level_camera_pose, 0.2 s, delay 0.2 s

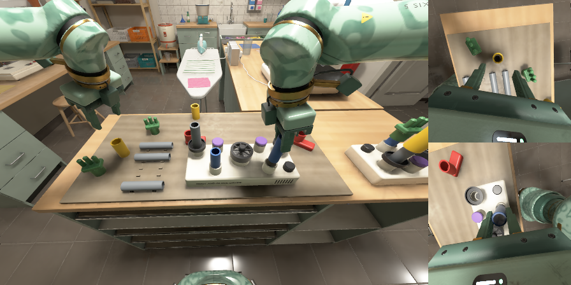R 166 248 240, 26 97 1, 3 0 -100, 27. L -304 243 332, -33 93 13, 33 -2 95, 59. Base. Camera 430, 0 72 69, 100 0 0
R541562310526597501503500400027 L424561333467593513533498595059 B500500500

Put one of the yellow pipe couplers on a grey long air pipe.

R541562310526597501503500400023 L416579334473596507524500597059
